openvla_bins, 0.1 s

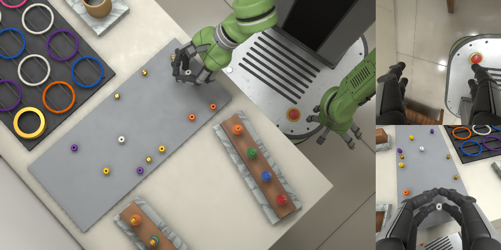R -8 -117 1339, -56 42 72, -48 -87 13, 0, tips 18 -6 146, 18 7 146, -18 15 147, -18 -13 147. L 435 9 1768, 18 25 95, -79 -54 29, 126, tips 18 74 147, 18 -74 147, -18 -74 147, -18 74 147. Base. Camera 2146, 0 -14 -99

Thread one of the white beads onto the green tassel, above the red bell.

134 130 112 128 128 127 0 128 128 128 128 128 128 128 128 128 128 128 128 128 128 128 128 128 128 255 128 128 128 128 128 128 128 128 128 128 128 128 128 128 128
